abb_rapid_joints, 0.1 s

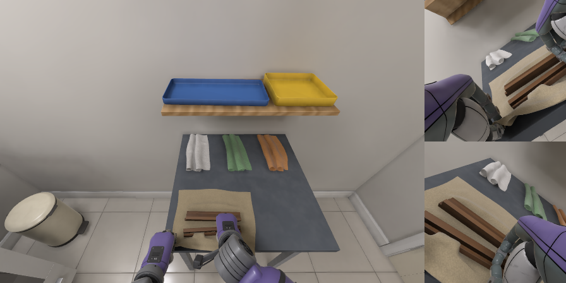R joints 4 14 -42 115 -25 -70 47, 306 -33 11, 0 0 -100, 100 0 0, 0, tips 18 39 106, 19 50 107, 7 45 65, -10 42 58. L joints -12 34 -38 124 -43 -52 69, 269 129 25, 26 0 -97, -97 0 -26, 0, tips 16 -44 122, 21 -57 125, 4 -55 124, -13 -52 122. Torso joints 496. Base. Head 0 45. Camera 131 0 632, 71 0 -70, 0 -100 0
T_ROB_R: MoveAbsJ [4.2,13.7,-41.6,115.2,-24.8,-69.8,46.7], vmax, fine, tool0;
T_ROB_R: g_MoveTo 0.0;
T_ROB_R: Set_thumb [17.5,38.9,106.3];
T_ROB_R: Set_index [19.4,50.2,106.8];
T_ROB_R: Set_middle [6.6,44.7,65.0];
T_ROB_R: Set_ring [-10.0,42.1,57.7];
T_ROB_L: MoveAbsJ [-12.1,33.6,-37.9,123.9,-43.5,-51.6,69.1], vmax, fine, tool0;
T_ROB_L: g_MoveTo 0.0;
T_ROB_L: Set_thumb [15.9,-43.8,122.2];
T_ROB_L: Set_index [21.0,-57.1,125.1];
T_ROB_L: Set_middle [4.1,-55.3,124.0];
T_ROB_L: Set_ring [-12.7,-52.1,121.9];
Set_torso [495.6];
Set_base [0.0,0.0,0.0];
Set_head [0.0,44.7];

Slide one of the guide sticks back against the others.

T_ROB_R: MoveAbsJ [4.3,13.6,-41.5,116.1,-24.4,-70.8,46.1], vmax, fine, tool0;
T_ROB_R: g_MoveTo 0.3;
T_ROB_R: Set_thumb [17.5,34.9,106.3];
T_ROB_R: Set_index [18.4,58.2,107.7];
T_ROB_R: Set_middle [6.6,43.7,73.0];
T_ROB_R: Set_ring [-10.0,40.1,64.7];
T_ROB_L: MoveAbsJ [-12.1,33.5,-37.9,123.8,-43.5,-51.6,69.1], vmax, fine, tool0;
T_ROB_L: Set_thumb [16.7,-51.7,119.2];
T_ROB_L: Set_index [20.5,-50.4,122.8];
T_ROB_L: Set_middle [4.2,-54.2,123.3];
T_ROB_L: Set_ring [-12.7,-52.0,122.0];
Set_base [-0.2,0.0,0.0];
